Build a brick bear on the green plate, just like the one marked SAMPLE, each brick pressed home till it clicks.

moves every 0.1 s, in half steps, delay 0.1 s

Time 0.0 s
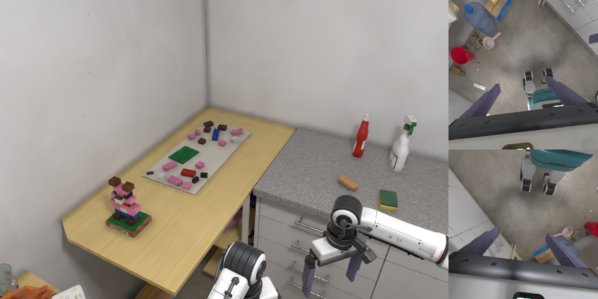C533 R567705400500600500406500467128e632652366 L506691354500600500594500533128e472652293

hold
R500496500 L500496500
R500486500e500486500 L500486500e500486500
R500472500e500470500 L500474500e500472500
R500462500e500460500 L500462500e500462500
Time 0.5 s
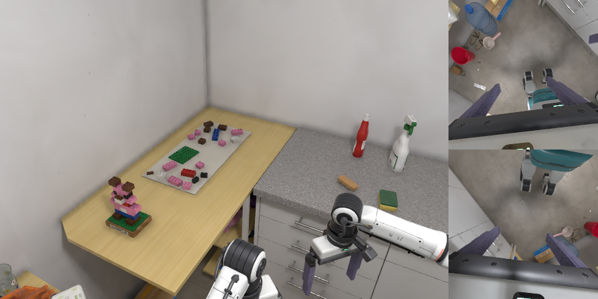C533 R567703401500600500406500467128e632651366 L506688354500600500594500533128e472650293

R500452500e498458500 L500452500e502458500
R500448500e498458500 L500448500e504456502
R500456498e498458500 L500454500e502458500
R500462500e500460500 L500460500e500460500
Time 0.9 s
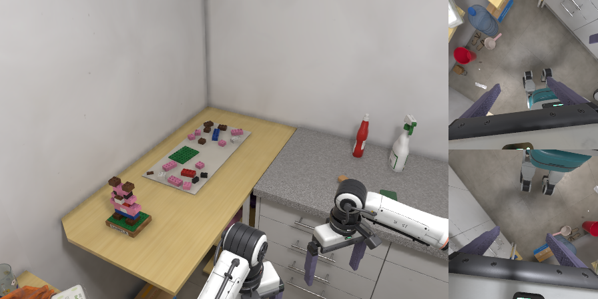C533 R567692400500600500406500467128e632642366 L506678354500600500594500533128e472641294

R500462500e500460500 L500462500e498460500
R500460500e500460500 L500462500e498460500
R500460500e500460500 L500462500e500460500
R500458500e500460500 L500460500e500460500
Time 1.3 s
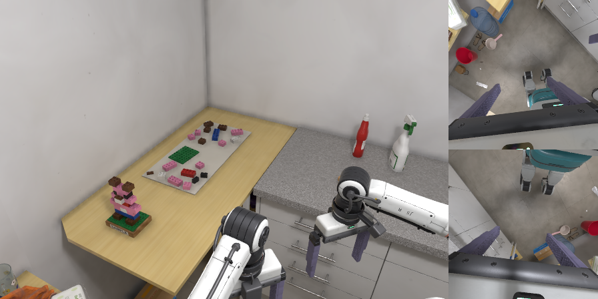C533 R567683400500600500406500467128e632633366 L506669354500600500594500533128e472632294

R500458500e500460500 L500458500e500460500
R500462500e500460500 L500460500e500460500
R500462500e500460500 L500462500e500460500
R500464500e500460500 L500464500e498460500
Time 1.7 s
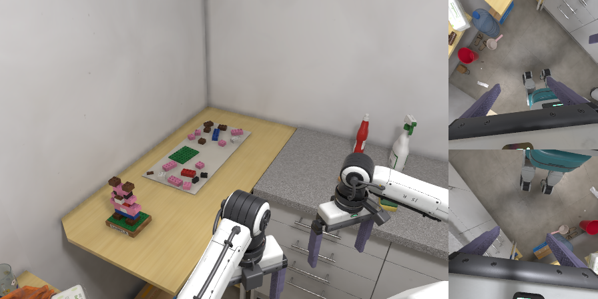C533 R567674400500600500406500467128e632624366 L506660354500600500594500533128e472624294

R500472500e502460502 L500472500e496462498
R500484500e504474502 L500484500e496474498
hold
hold
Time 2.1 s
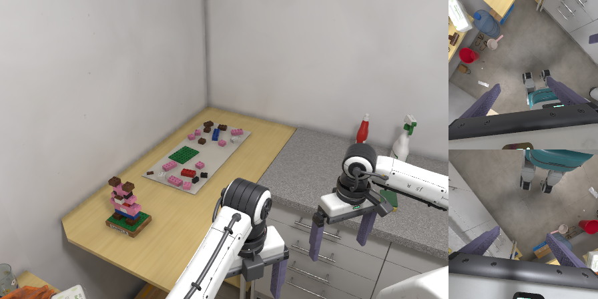C533 R567669400500600500406500467128e632617366 L506655354500600500594500533128e472616293

hold
hold
hold
B506500495
L500500500 B515500485
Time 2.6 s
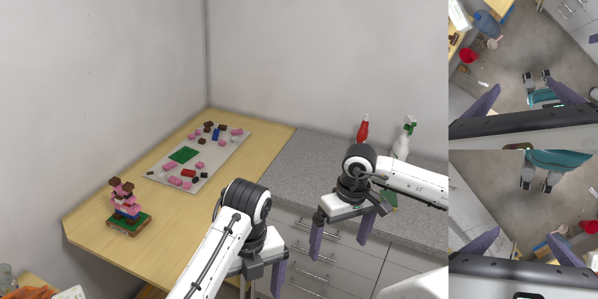C533 R567669400500600500406500467128e633617366 L506655354500600500594500533128e472616293

B526499474
B536499464
R502502504 B546498455
L502500504 B553498448
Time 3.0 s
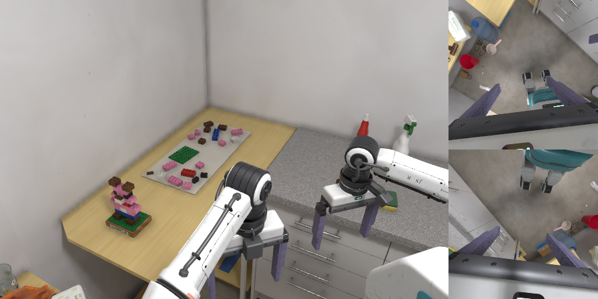C533 R572669410500600500404500473128e635617372 L507655368500600501596500527128e469616310

B558497443
B562496438
R502500500 B565496435
B566496435
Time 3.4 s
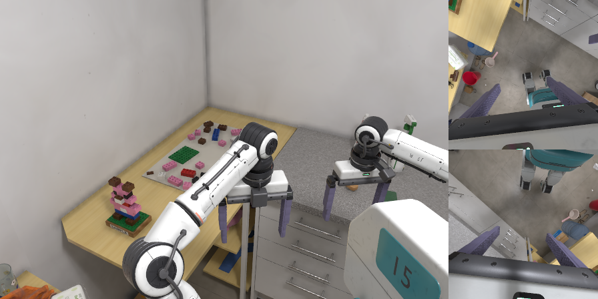C533 R586669433500600500400500491128e642617384 L516655403500600500600500509128e468616353

B565496436
B562496439
B557497443
B551498449
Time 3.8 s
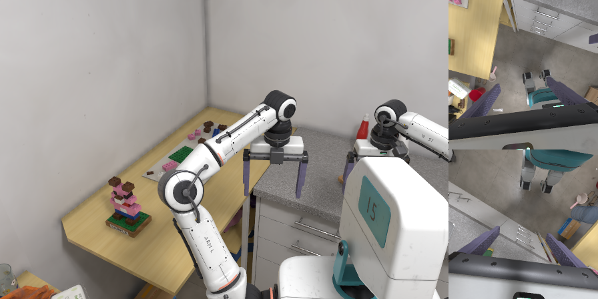C533 R607670456500600500401500510128e652617397 L532655441500600500599500490128e475616401

B543498457
B534499466
B524499476
R498498498 B514500486
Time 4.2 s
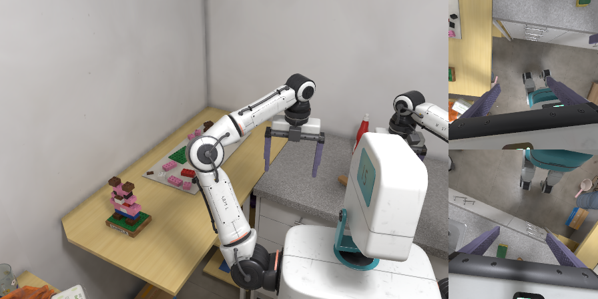C533 R625670469500600500403500524128e660617405 L548655464500600500597500476128e486616432

R496498498 L496498496 B505500497
B503500506
B506500513
L500502502 B512501521
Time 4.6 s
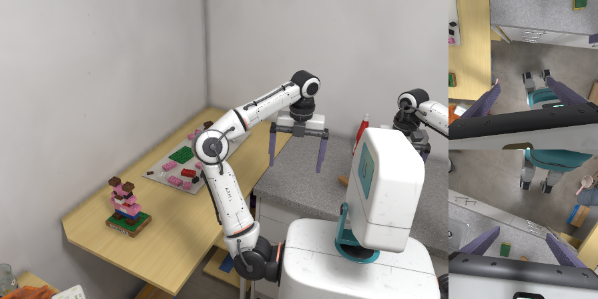C533 R627669472500600500403500525128e662617407 L550655468500600500597500475128e488616437

B516501528
R498500504 B520501535
L498500500 B524501542
B528501549
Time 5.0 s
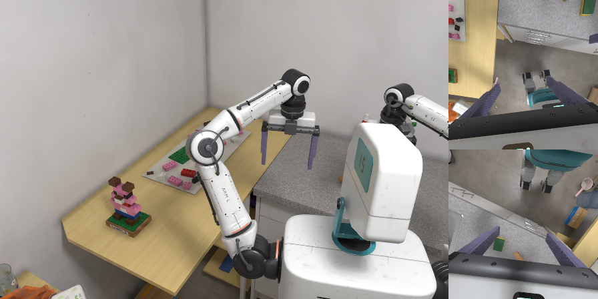C533 R620669483500600500402500517128e660617421 L544655472500600500598500483128e484616436

B531501555
B534501560
R498500500 B536502565
B539503569
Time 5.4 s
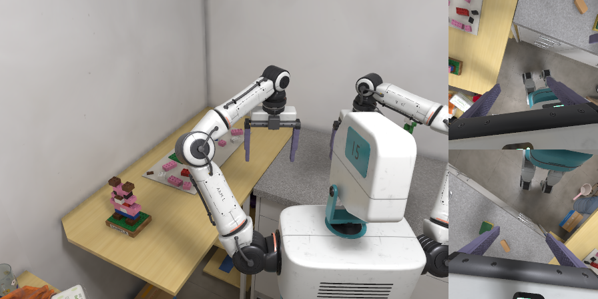C533 R604669503500600500400500501128e654617448 L531655480500600500600500499128e478616434

L498500500 B541503573
B543503576
B544503579
B545503581
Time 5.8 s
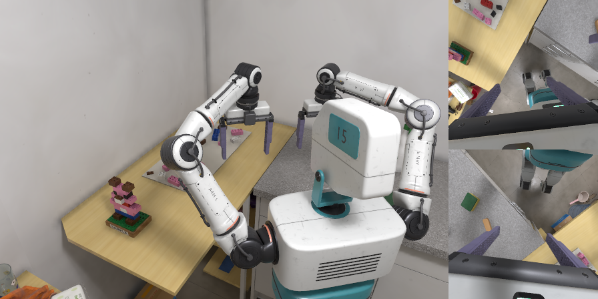C533 R578669525500600500402500479128e639617483 L512655486500600500598500521128e470616430

R498500500 B545504582
B546504582
L498500498 B546503581
B545503580
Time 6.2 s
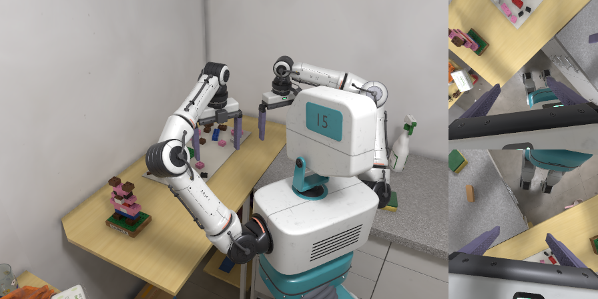C533 R544669542500600500411500455128e613617516 L489655488500600500589500545128e463616423

B544503579
B542503577
B540503573
B539503569
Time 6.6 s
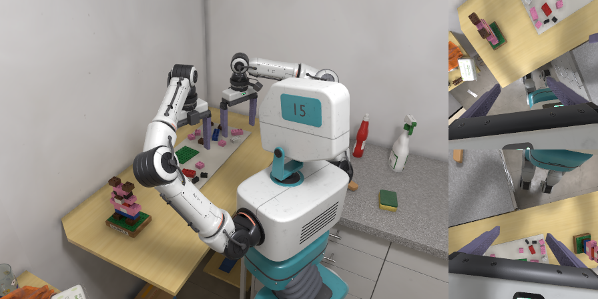C533 R507669550500600500424500435128e580617542 L467655484500600500576500565128e457616415

B536502565
B533502560
R502500500 B530502554
B527501548
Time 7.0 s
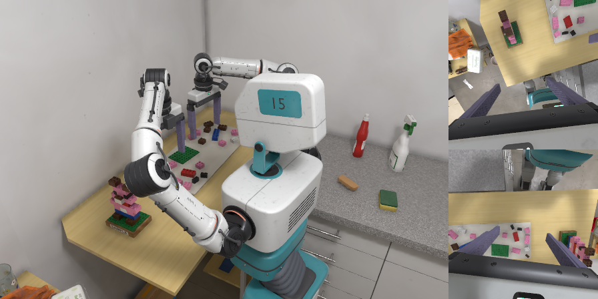C533 R476669550500600500439500421128e550617556 L450655477500600500561500579128e455616407

B524501542
L502500502 B520500535
B515500527
B511500520
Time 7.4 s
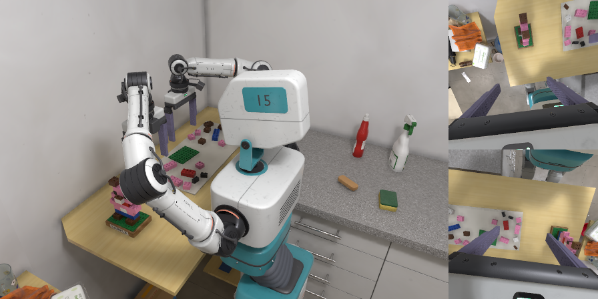C533 R456669546500600500450500413128e528617563 L440655471500600500550500587128e454616402

R504498500 L502498500 B507500513
hold
hold
hold
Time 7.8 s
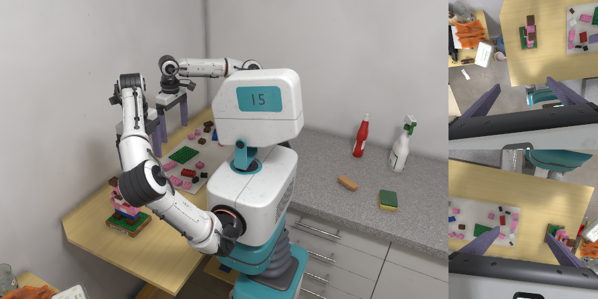C533 R450669545500600500454500411128e521617564 L437655469500600500546500589128e453616401

R500500500
hold
hold
hold
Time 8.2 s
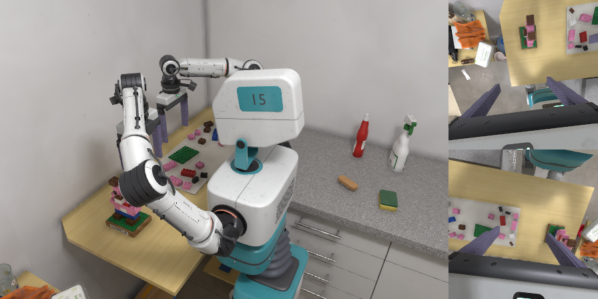C533 R451669545500600500454500411128e522617564 L437655469500600500546500589128e453616401

R511514524500518498460
R524528551498538498460e522518543
R535542573496564498460e533534569
R539552588494584496460e539542574
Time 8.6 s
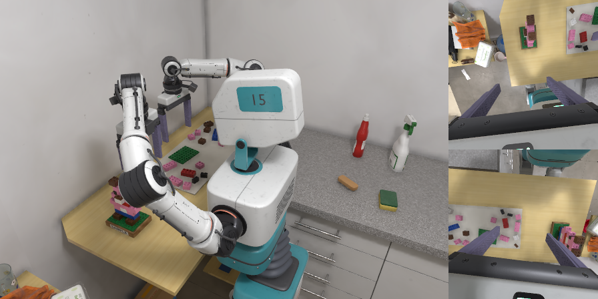C533 R453672550501600500442500419118e524618568 L437655469500600500546500589128e453616401

R535554583494594496468e540542566
R529552575494598496500e538544557
R519548569492598498500e534548553
R509546566492598500500e530550547
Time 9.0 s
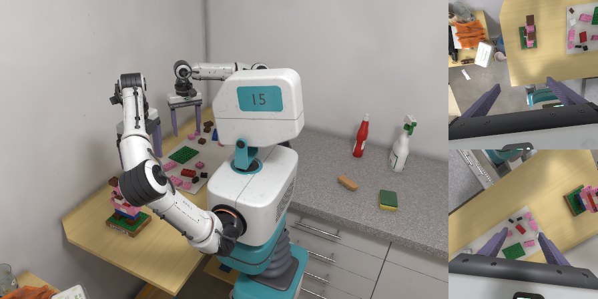C533 R460684568501600494403500474073e533628583 L437655469500600500546500589128e453616401

R503544566494598500500e529544539
R497542568494598502500e527544535
R491540572494596504500e527548533
R491542580494596506500e525544529
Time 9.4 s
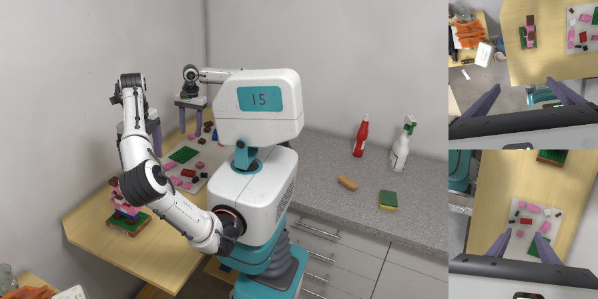C533 R461694583494599489412500547064e539638593 L437655469500600500546500589128e453616401

R491540590496598506500e525544525
R492540596498598506500e523540521
R496540604500598506500e519540519
R502540612500598508500
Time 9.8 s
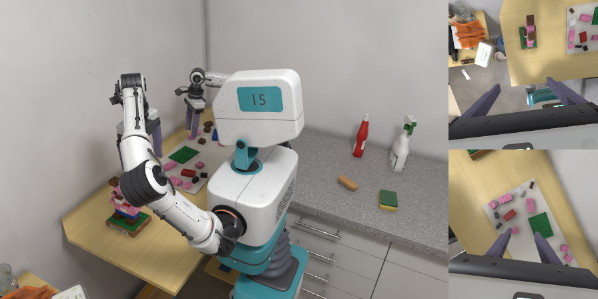C533 R459703602483598494467500594064e544648598 L437655469500600500546500589128e453616401

R511540623502598508500e517538515
R523540627504598508500e514532513
R533542629506596506500e512528508
R543542628506592506500e506528508
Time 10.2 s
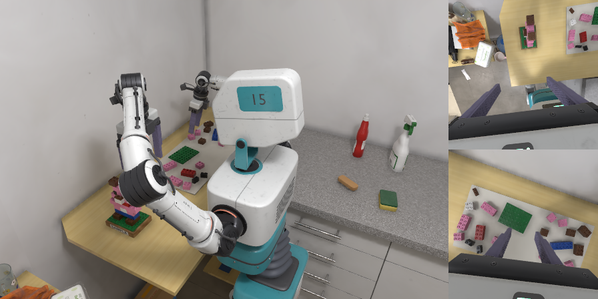C533 R462712628479597509540500592064e548656602 L437655469500600500546500589128e453616401

R553542624506590504500
R561540622508588504500
R572542617508584502500e490524506
R578544611508582502500
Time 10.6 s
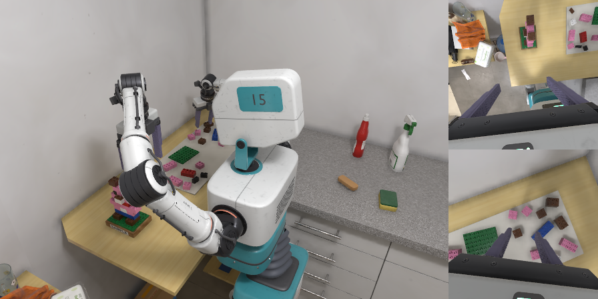C533 R473721656487596525589500545064e547661603 L437655469500600500546500589128e453616401

R580548605508578500500
R578550595508570498500
R561546572506552498500
R538540547504532500500
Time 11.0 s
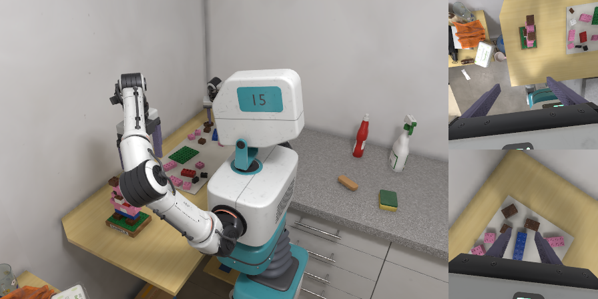C533 R490732679504595532599500488064e541667604 L437655469500600500546500589128e454616401

R517522523504514500500
hold
hold
R500500500
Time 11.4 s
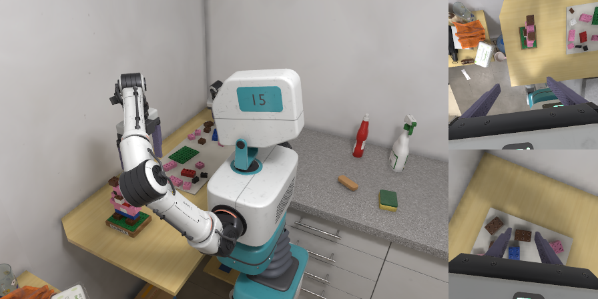C533 R496737686509594533596500473064e536670604 L437655469500600500546500589128e454616401

hold
hold
R500502500
hold
hold
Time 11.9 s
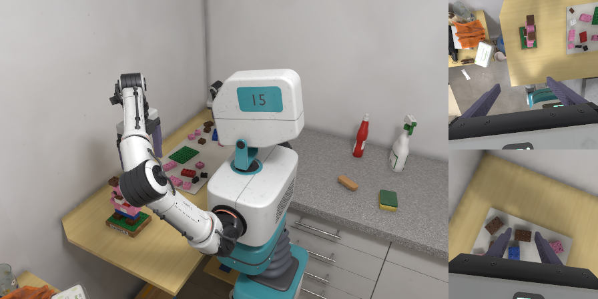C533 R496737686509594533596500473064e536670604 L437655469500600500546500589128e454616401

hold
R498506498500502500500
R498512496
R500516496
R502518498
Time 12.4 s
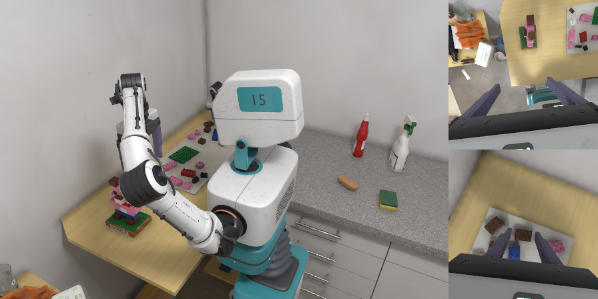C533 R495739685509594533596500473064e536671604 L437655469500600500546500589128e454616401

R500516500
R500512500498500500460
R500508500498500500460
R500506500500500500460
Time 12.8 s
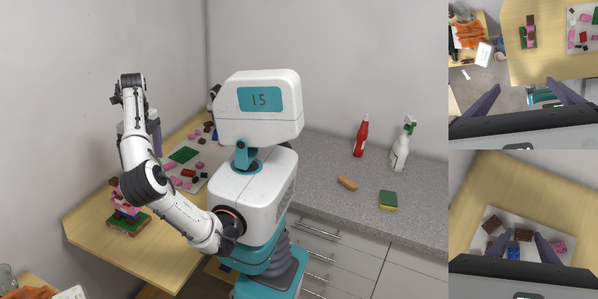C533 R496742685509594533596500473064e536672604 L437655469500600500546500589128e454616401

R498502500500500500460
R500502500500500500490
R500502500500500500490
R500502500500500500490
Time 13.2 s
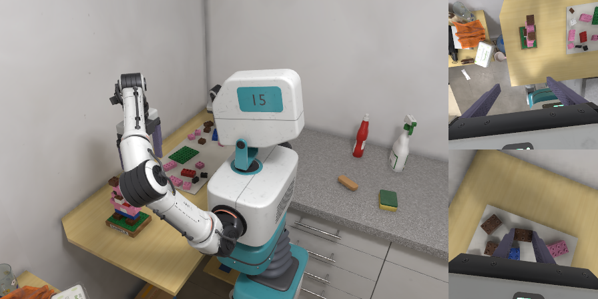C533 R496743685509594533596500473046e536672604 L437655469500600500546500589128e454616401

hold
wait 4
R492474504500492500500
R480446503500478500500
R443432486500450500500
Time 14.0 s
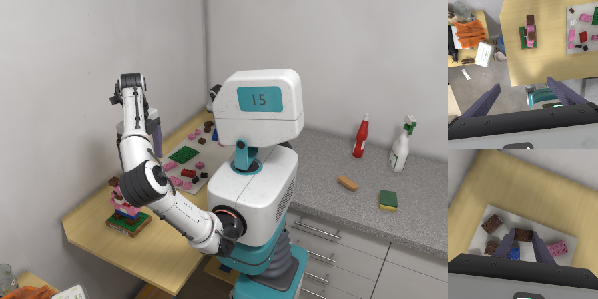C533 R495741685509594533597500475046e536672604 L437655469500600500546500589128e454616401

R407438468500422500500
R390462452500408500500
R386486440500404500500
R395502428500404500500e500498500
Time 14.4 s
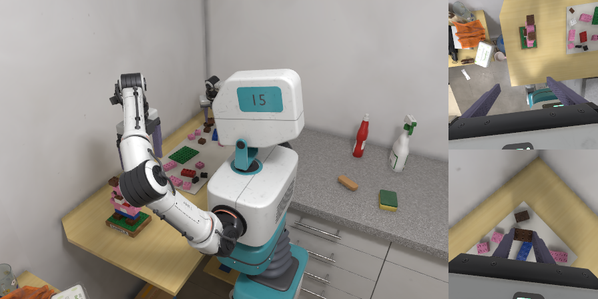C533 R478729679491594533596500527046e537667604 L437655469500600500546500589128e454616401

R405508418498402502500e498502500
R417510411498402502500e498506500
R430512405498402500500
R442510398500402500500
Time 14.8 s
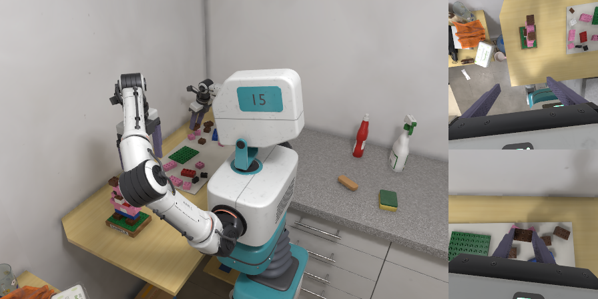C533 R457730661471594518553500585046e536667604 L437655469500600500546500589128e453616401

R454512392500402500500
R468510389498402500500
R478512387498402500500
R486516385498402500500
